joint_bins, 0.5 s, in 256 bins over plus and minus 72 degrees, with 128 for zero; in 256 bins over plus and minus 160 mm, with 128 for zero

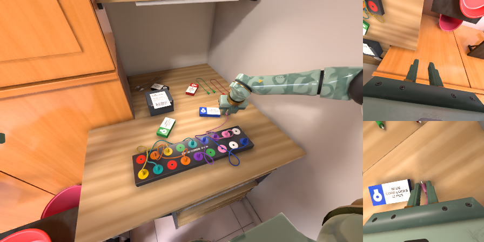R joints 106 61 -118 95 -129 66 48, 571 -407 15, 33 -14 -94, -38 -93 1, 16. L joints 109 68 -70 135 123 -117 104, 452 274 266, 50 0 -87, 0 100 0, 26. Torso joints 248. Base. Head -20 47. Camera 180 -27 482, 64 -24 -73, -34 -94 0

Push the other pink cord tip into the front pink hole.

133 130 129 131 127 136 131 0 128 128 128 128 128 128 128 60 128 128 128 128 128 128
